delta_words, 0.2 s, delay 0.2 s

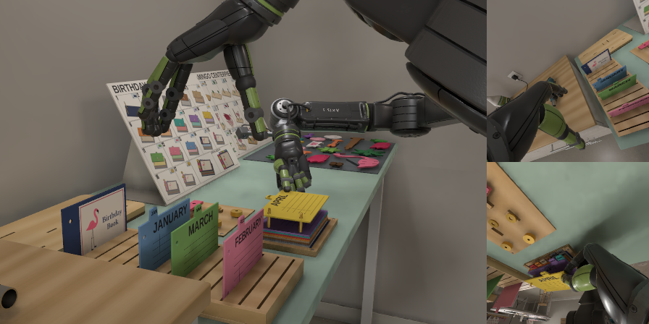R 97 296 1002, -3 14 -99, 18 97 14, 0, tips 15 40 124, 17 52 126, 7 45 62, -10 43 56, -22 42 51. L -38 91 559, 0 100 0, 96 0 -29, 96, tips 15 12 123, 21 -106 124, 4 -106 125, -13 -107 122, -28 -104 102. Base. Camera 331, 0 23 97, 100 -2 0

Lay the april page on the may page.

R right 1 down 9 near 1 tipaway 0t505525489i505474487m500499501r500500500l500500500 L right 0 B500500500
